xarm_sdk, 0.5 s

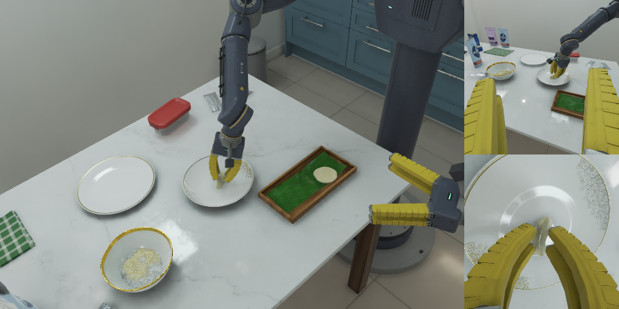R 750 -129 44, 28 -9 -96, 71 -65 27, 15. L 646 354 332, 39 -92 -7, -91 -40 13, 110. Camera 1169 663 986, -37 -62 -69, -80 59 -10
right.set_servo_cartesian([750.2, -128.9, 44.1, 164.4, -6.9, 49.7])
right.set_gripper_position(117)
left.set_servo_cartesian([646.0, 354.3, 332.0, 118.4, -81.6, -5.0])
left.set_gripper_position(849)

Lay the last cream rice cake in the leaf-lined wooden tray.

right.set_servo_cartesian([749.2, -127.4, 28.3, 163.1, -6.9, 49.9])
right.set_gripper_position(51)
left.set_servo_cartesian([646.0, 354.2, 332.1, 118.4, -81.6, -5.0])
